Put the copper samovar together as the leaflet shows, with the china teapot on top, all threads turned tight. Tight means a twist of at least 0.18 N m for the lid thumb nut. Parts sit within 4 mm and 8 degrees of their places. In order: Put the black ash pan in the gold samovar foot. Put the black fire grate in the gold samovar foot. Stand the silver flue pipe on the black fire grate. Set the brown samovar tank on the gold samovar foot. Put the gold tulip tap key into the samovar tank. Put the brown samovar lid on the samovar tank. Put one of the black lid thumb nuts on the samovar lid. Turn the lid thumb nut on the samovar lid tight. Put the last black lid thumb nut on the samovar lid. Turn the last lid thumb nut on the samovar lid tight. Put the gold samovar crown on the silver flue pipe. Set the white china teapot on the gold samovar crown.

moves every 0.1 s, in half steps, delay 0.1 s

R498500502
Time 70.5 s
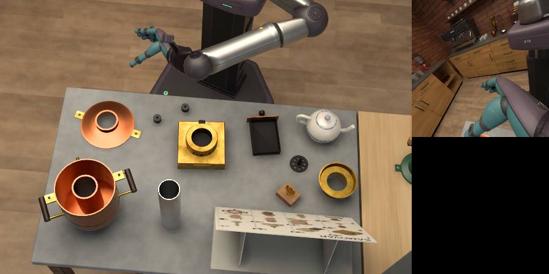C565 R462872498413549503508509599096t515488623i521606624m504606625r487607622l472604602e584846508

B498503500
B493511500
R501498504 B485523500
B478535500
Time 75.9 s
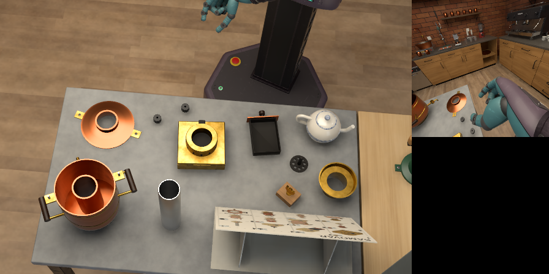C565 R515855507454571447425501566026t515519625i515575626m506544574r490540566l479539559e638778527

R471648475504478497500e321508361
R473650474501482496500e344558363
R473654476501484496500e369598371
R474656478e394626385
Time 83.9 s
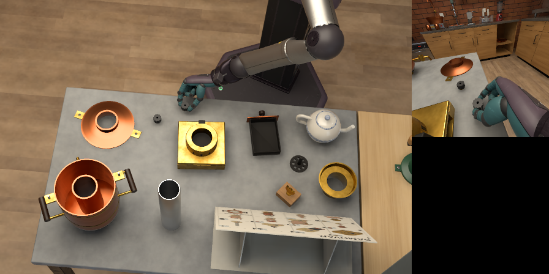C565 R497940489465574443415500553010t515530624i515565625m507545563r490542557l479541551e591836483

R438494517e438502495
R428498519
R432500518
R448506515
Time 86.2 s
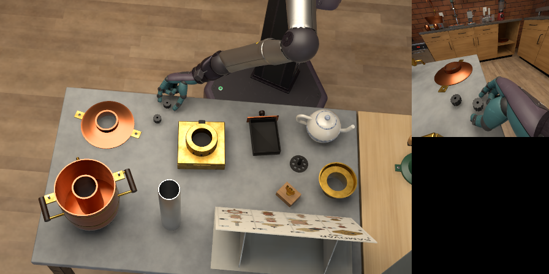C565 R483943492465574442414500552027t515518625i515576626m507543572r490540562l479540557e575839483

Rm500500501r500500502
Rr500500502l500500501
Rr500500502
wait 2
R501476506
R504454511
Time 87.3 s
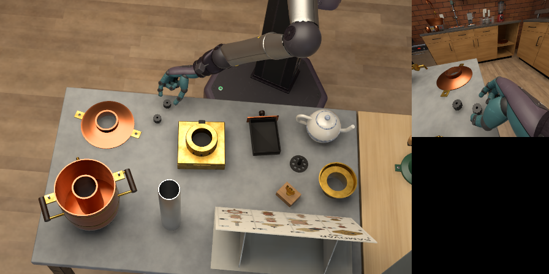C565 R485933493465574442414500552026t515518625i515576626m507544574r490540566l478539560e576830482

R567462488502484498500
R593470477502478498500e575462501
R616472469504472497500
R629476463504470499500
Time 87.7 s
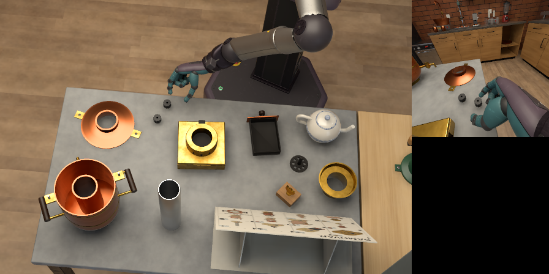C565 R494928491470575440411500545026t515518625i515576626m507544574r490540566l478539560e581825482

R635478462504468499500e613468519
R637480461502468500500e614468524
R637480461502466498500e615470532
R637480461502466498500e614466539
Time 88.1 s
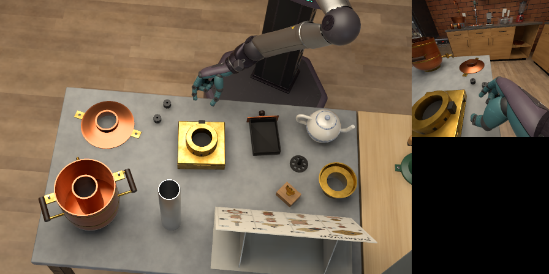C565 R515925485480576438405500530026t515518625i515576626m507544574r490540566l478539560e598820484

R637480461504466499500
R637480459504466499500
R637480459504466499500
R635480460504468499500e599456564
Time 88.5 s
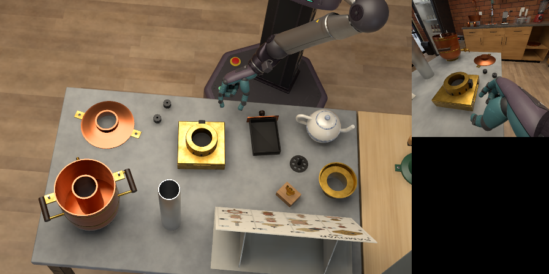C565 R540922478493578437401500510026t515518625i515576626m507544574r490540566l478539560e618813493

R626486464502470500500e588466562
R612494468502474500500e577476557
R585506475502480500500e554492541
R558518482502486500500e535512526
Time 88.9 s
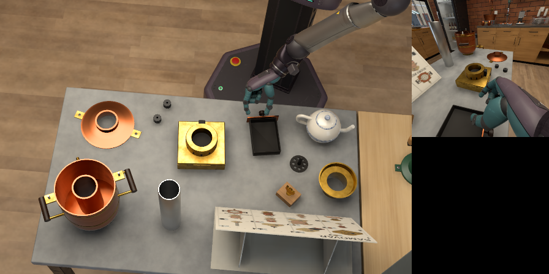C565 R556920473501578438400500497026t515518625i515576626m507544574r490540566l478539560e628809500

R530530489e520528511
R513536494
R506528497
hold
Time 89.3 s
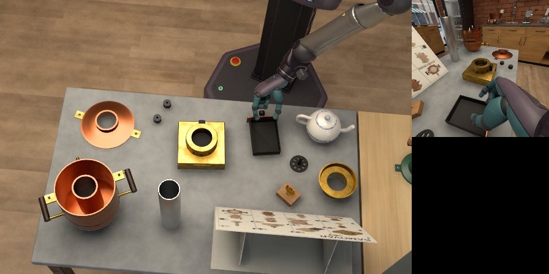C565 R562925471504579439400500492026t515518625i515576626m507544574r490540566l478539560e633811503

R500506502
hold
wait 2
Rt500499500i500501500m500500501
Rt500493501i502509501m499501512
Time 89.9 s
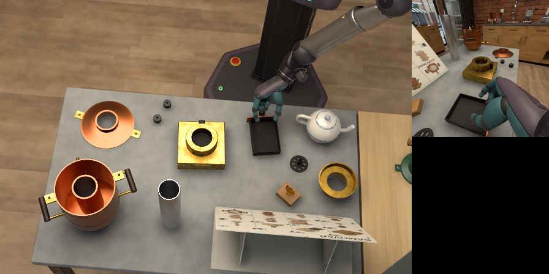C565 R562926471504579439400500492026t515518625i515576626m507544574r490540566l478539560e633813502

Rt500482501i504517501m498514535
Rt500474499i505524499m499537547
Rt500477497i506521498m501557537
Ri505513498m502543518
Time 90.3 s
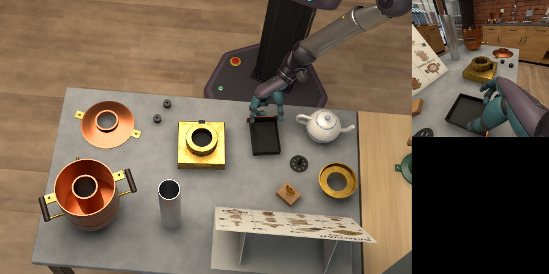C565 R562926471504579439400500492069t515497625i519597626m505566617r490540566l478539560e633813502

Rm501528502
Rm500512499
hold
hold
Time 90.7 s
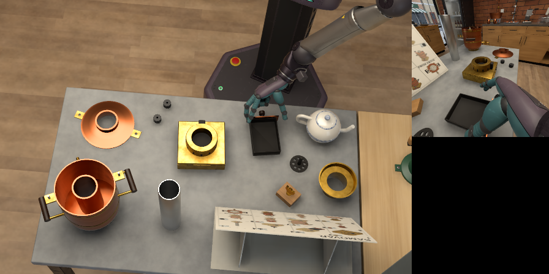C565 R562926471504579439400500492096t515488623i523605625m506605625r490540566l478539560e633813502

hold
R498518500
R498536498498498498500
R497552496
R497558494
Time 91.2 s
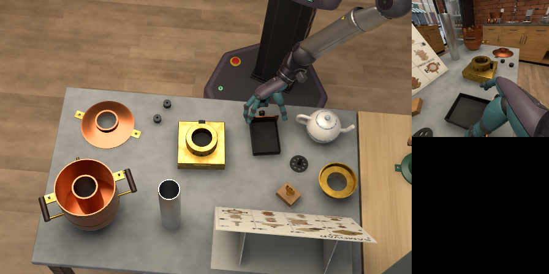C565 R562928471505579439400500492096t515488623i523604625m506606625r490540566l478539560e633815502

R497554494e499558496
R497550496
R498540498
R500532500
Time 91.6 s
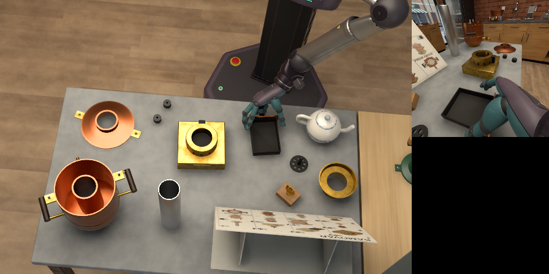C565 R562937470505578438400500492096t515488623i523604625m506606625r490540566l478539560e632824500

R498522502
hold
hold
hold
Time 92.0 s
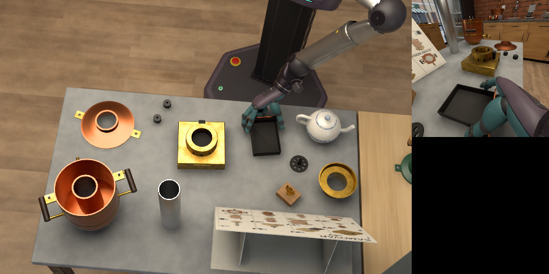C565 R562941469505578438400500492096t515488623i523604625m506606625r490540566l479539559e632828500

hold
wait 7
Rt500514502i500492501m500492500
Rt500517502i500488501m500488500
Rt500516501m500488500
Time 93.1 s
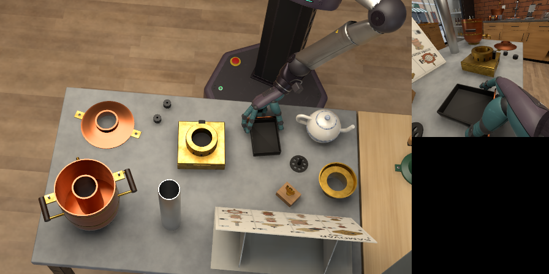C565 R562941470505579438400500492091t515494624i523599626m506602625r490540566l479539559e632828500

Rt500499500i501505498m500488500
Rt500511501i500502500m500496500
Rt500526501i500492503m500489500r500501498l500500498
Rt502543498i499482504m500484499r500500497
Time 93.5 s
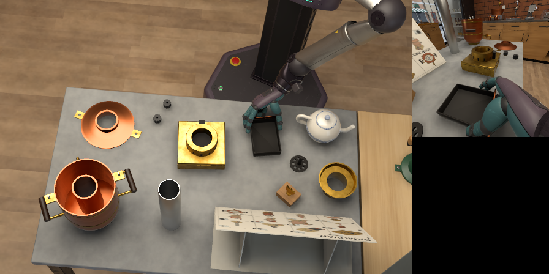C565 R562941469505579438400500491087t515496624i524600626m506596625r490540566l479539559e632828500

Rt501542497m500481499l501500497
Rt501541496i499483502m500479498r500500497
Rr500500497l501501498
Rl500500498
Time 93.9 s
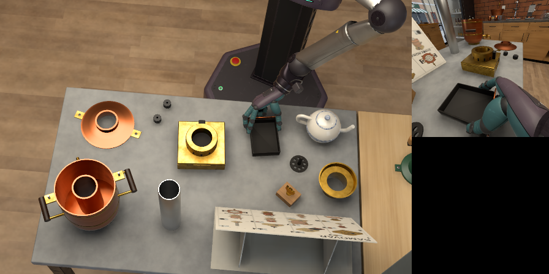C565 R562941469505579438400500492083t516499625i524598627m506597625r490540562l479540556e632828500

Rr500500497l500500498
R498500500500500500500
Rt500540496r500501497l500501498
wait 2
R498478502r499501498l500501498
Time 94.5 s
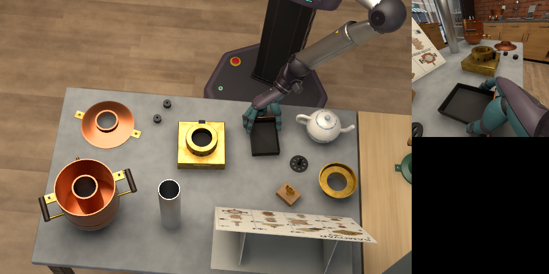C565 R562941469505579439400500492083t516499625i524598626m506597625r490541558l479541553e632828500

R496456503
R489432508500500500500
R476416516502500500500r500502499e487424496
R462402527504498501500e476410492
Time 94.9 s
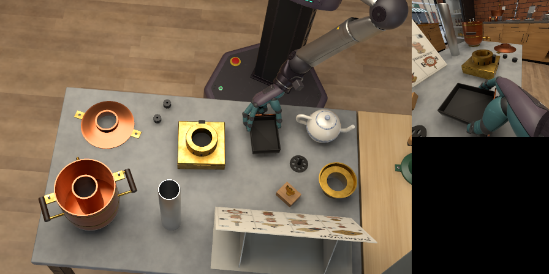C565 R561934470505579439400500491083t515499624i524598626m506597625r490542556l478542551e631820500

R445392534506498501500e461402489
R432390542508498501500e444396483
R421394549510500500500e428398482
R410408557510500500500e415412477
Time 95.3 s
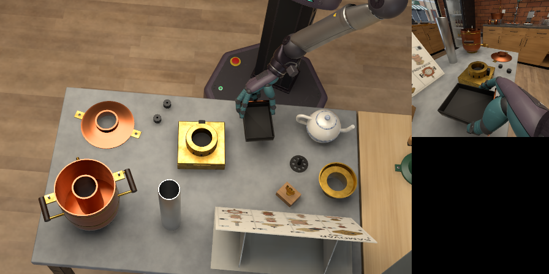C565 R553920474505581442400500491083t515500624i524598626m506597625r490543556l478542551e626809498

R403426562510500500500e401434471
R396452567510498500500e389466461
R393476570510498500500e382496454
R391504570510498500500e377530449
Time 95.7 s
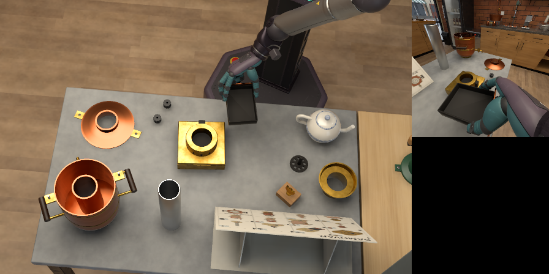C565 R538909483505584447400500490083t515500624i524598626m506597625r490543556l478542551e612798494

R390528568510500500500e377562451
R396554565510500500500e382590454
R403574562510500500500
R414586554508500501500
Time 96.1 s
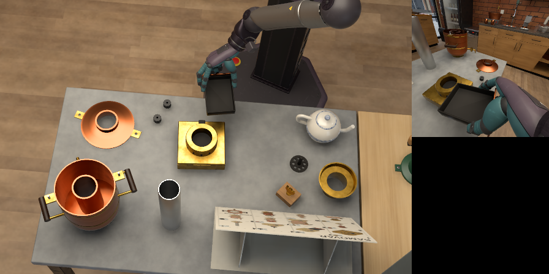C565 R522914493505587451401500490083t515500624i524598626m506597625r490543556l478542551e594804486

R426590544508500501500
R444582526506500501500e441596488
R461572509
R479558496
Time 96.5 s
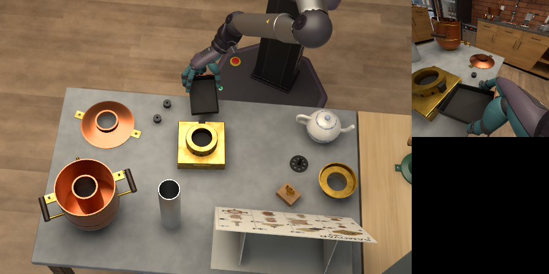C565 R511927499506589455401501489083t515500624i524598626m506597625r490543556l478542551e580821482

R490546488
R496530489
hold
R500506498
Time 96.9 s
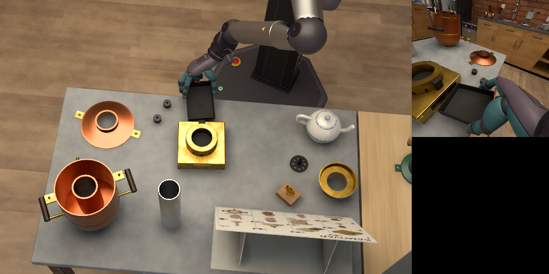C565 R509934497505590456401501489083t515500624i524598626m506597625r490543556l478542551e578828482

hold
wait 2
R500500500
R502502498502500502500
R505504493
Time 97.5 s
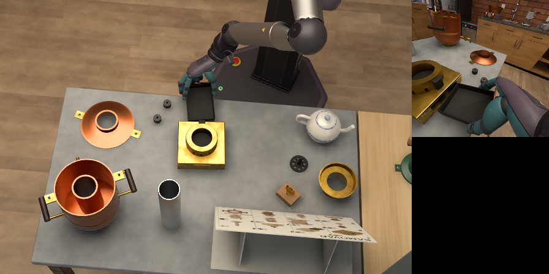C565 R509935496505590456401500489083t515500624i524598626m506597625r490543556l478542551e578828482

R504502489
R502500487
R496496491
R493492493
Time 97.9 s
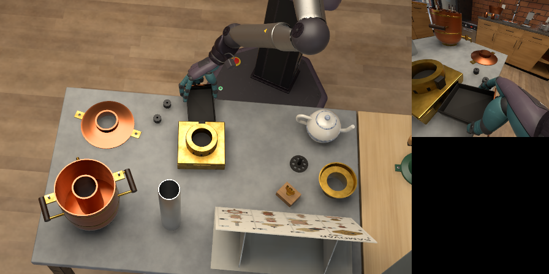C565 R510935495504590457401500489083t515500624i524598626m506597625r490543556l478542551e579828482

R489490498
R491494497496498499500
R493502497492498499500
R495508497487500498500t503540496i498484502e486520500
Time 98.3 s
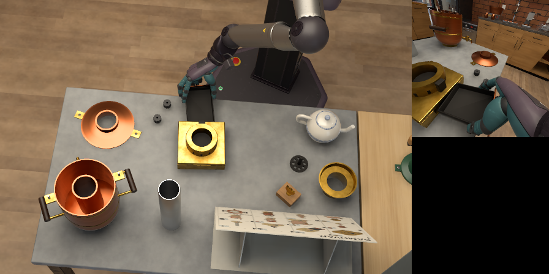C565 R509934494505590456401500489083t515499624i524598626m506597625r490543556l478542551e579827482

R499510496486502499500e490526502
R501510496486504499500e492522501
R503512493486506499500e496520501
R505512493486508500500
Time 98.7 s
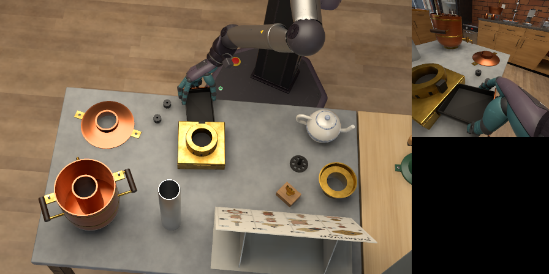C565 R509936492506587450401500489083t514499624i523598627m506597625r490543556l478542551e577830482

R507512493486508500500
R507510495486510500500
R508510497488510500500
R509510496488512500500
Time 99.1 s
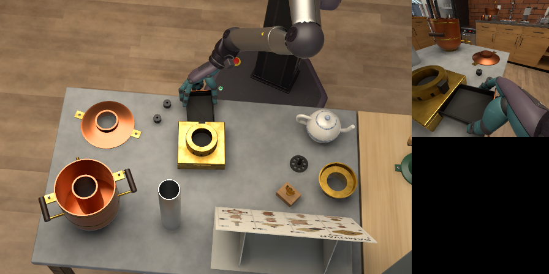C565 R510938491503582443400500494083t515499624i523598626m506597625r490543556l478542551e577833482

R509508496488512500500
R508506497
hold
hold
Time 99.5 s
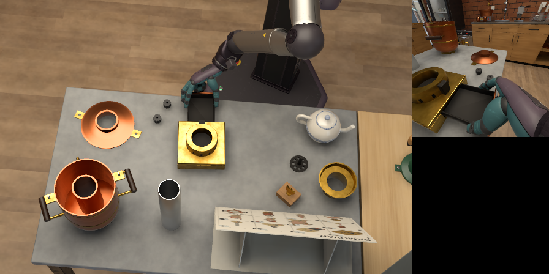C565 R511939490500580439400500499083t515500624i523598626m506597625r490543556l478542551e577834482

hold
hold
R501498484498500498500
R500498465
R501498449
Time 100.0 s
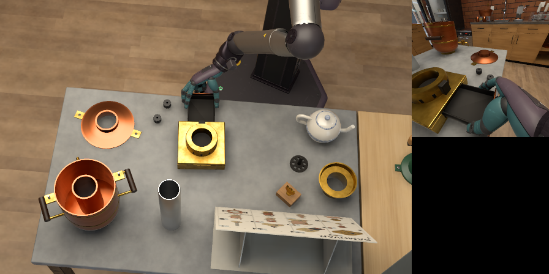C565 R511939489500579439400500499083t515500624i523598626m506597625r490543556l478542551e577834482

R500498445e518480499
R501498449
R501498457
R499498470t501540496i499484502
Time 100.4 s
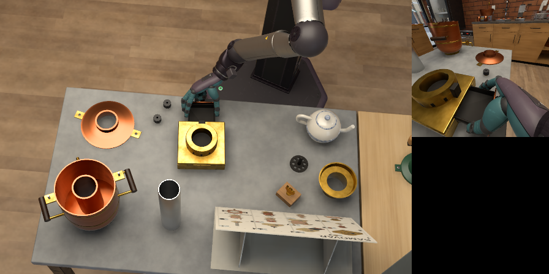C565 R511939480501579438400500499083t515500624i523598626m506597625r490543556l478542551e579831482

hold
hold
hold
hold
